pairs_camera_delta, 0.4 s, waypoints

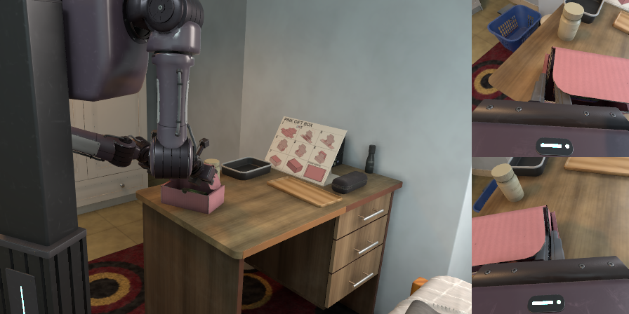R -92 84 1426, 32 39 86, 88 21 -42, 2. L -245 55 1481, 27 38 88, 93 11 -34, 14. Base. Camera 610, 4 -96 -29

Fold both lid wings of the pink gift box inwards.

R: position x=+0 y=+2 z=+0 rotation rx=-0.4 ry=-0.1 rz=+0.2 grip=-2 | L: position x=-43 y=-18 z=+5 rotation rx=-8.8 ry=+5.0 rz=-3.4 grip=-1 | base forward=+0 left=+0 turn_left=+0.0
